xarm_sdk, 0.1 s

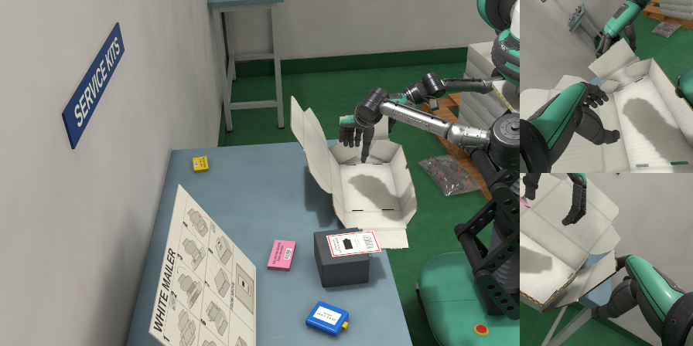R 432 -89 936, 49 3 -87, 87 5 49, 80, tips 15 -1 124, 24 94 126, 6 94 125, -10 40 66, -22 39 59. L 498 106 982, 8 0 -100, -14 99 -1, 64, tips 15 -7 124, 21 -87 125, 4 -86 125, -12 -87 122, -28 -89 109. Base. Camera 710 1475 1830, 4 -83 -55, -100 0 -7
right.set_servo_cartesian([431.6, -89.2, 935.6, 150.6, -0.1, 93.7])
right.set_gripper_position(707)
right.move_thumb(14.7, -0.6, 124.3)
right.move_index(23.8, 94.4, 125.6)
right.move_middle(6.1, 94.2, 125.4)
right.move_ring(-10.2, 39.8, 65.8)
right.move_little(-21.6, 38.9, 59.4)
left.set_servo_cartesian([497.5, 106.4, 981.9, -179.6, 4.6, -171.9])
left.set_gripper_position(570)
left.move_thumb(15.1, -7.0, 124.3)
left.move_index(21.1, -86.6, 125.0)
left.move_middle(3.9, -86.1, 125.5)
left.move_ring(-12.4, -86.6, 121.7)
left.move_little(-27.5, -88.5, 109.1)
base.move(0.0, 0.0, 0.0)

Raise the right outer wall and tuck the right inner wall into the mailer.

right.set_servo_cartesian([431.6, -89.2, 935.5, 150.6, 0.0, 93.7])
right.set_gripper_position(708)
right.move_thumb(14.8, -0.7, 124.3)
right.move_index(24.0, 94.4, 125.6)
right.move_middle(6.1, 94.0, 125.3)
right.move_ring(-10.2, 39.8, 66.0)
right.move_little(-21.4, 38.9, 59.6)
left.set_servo_cartesian([496.1, 127.0, 942.6, -180.0, 4.3, -174.4])
left.set_gripper_position(569)
left.move_thumb(15.5, -7.4, 124.3)
left.move_middle(3.9, -85.9, 125.4)
left.move_ring(-12.8, -87.0, 121.7)
